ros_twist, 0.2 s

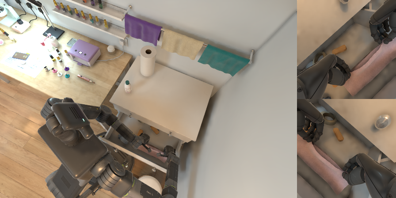R 368 -364 75, -27 -1 -96, 84 49 -24, 1, tips 17 41 123, 21 58 125, 3 57 125, -12 52 122, -28 54 110. L 315 -195 75, -21 -15 -97, -97 -11 22, 0, tips 17 -44 122, 22 -59 126, 4 -56 125, -12 -51 122, -28 -53 109. Base. Camera 148 -302 1397, 33 25 -91, 69 -73 5

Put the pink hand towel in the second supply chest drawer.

right_twist: {linear: {x: 0.018, y: 0.003, z: -0.018}, angular: {x: 0.05, y: -0.05, z: -0.01}}
right_gripper: {position: 0.000}
right_thumb: {thumb_x: 0.000, thumb_y: 0.000, thumb_z: 0.000}
right_index: {index_x: 0.000, index_y: 0.000, index_z: 0.000}
right_middle: {middle_x: 0.000, middle_y: 0.000, middle_z: 0.000}
right_ring: {ring_x: 0.000, ring_y: 0.000, ring_z: 0.000}
right_little: {little_x: 0.000, little_y: 0.000, little_z: 0.000}
left_twist: {linear: {x: 0.014, y: 0.005, z: -0.016}, angular: {x: 0.00, y: 0.00, z: 0.00}}
left_gripper: {position: 0.000}
left_thumb: {thumb_x: 0.000, thumb_y: 0.000, thumb_z: 0.000}
left_index: {index_x: 0.000, index_y: 0.000, index_z: 0.000}
left_middle: {middle_x: 0.000, middle_y: 0.000, middle_z: 0.000}
left_ring: {ring_x: 0.000, ring_y: 0.000, ring_z: 0.000}
left_little: {little_x: 0.000, little_y: 0.000, little_z: 0.000}
cmd_vel: {linear: {x: 0.000, y: 0.000}, angular: {z: 0.00}}
